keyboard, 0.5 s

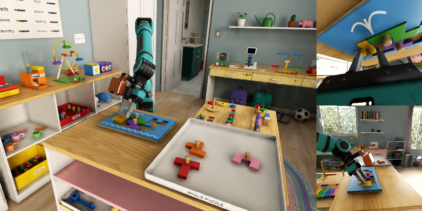R -145 363 814, -38 82 -43, 75 0 -66, 40. Base. Camera 400, 1 37 93, 100 -2 0

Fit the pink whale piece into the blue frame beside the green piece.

> d17 r38 s6 q2
